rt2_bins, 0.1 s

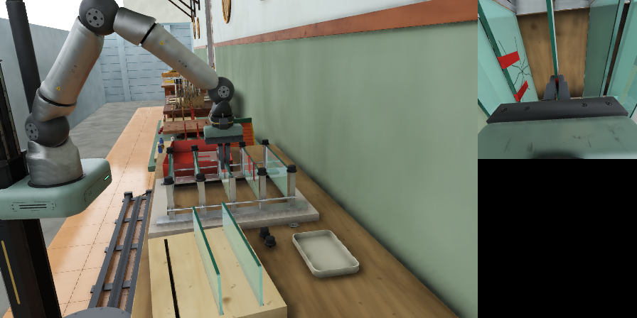R 558 0 917, 0 0 -100, -98 -18 0, 5. Base. Camera 623 -1026 1253, -2 95 -30, 100 1 -4

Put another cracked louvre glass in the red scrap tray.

0 128 128 141 128 128 128 255 128 128 128
